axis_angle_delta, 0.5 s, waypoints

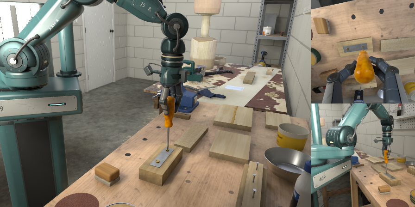R 292 414 174, 0 0 -100, -62 78 0, 19, tips 0 -17 121, 10 18 122, -10 15 122. Camera 890 145 417, -88 33 -33, 34 94 3

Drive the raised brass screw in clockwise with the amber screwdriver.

position: 0.1 0.0 -0.4; rotation: 0.00 0.00 -1.00 65.7; gripper: 0.4; thumb: 0.0 2.4 -1.2; index: 0.0 -2.2 -0.9; middle: 0.0 -1.6 -0.6
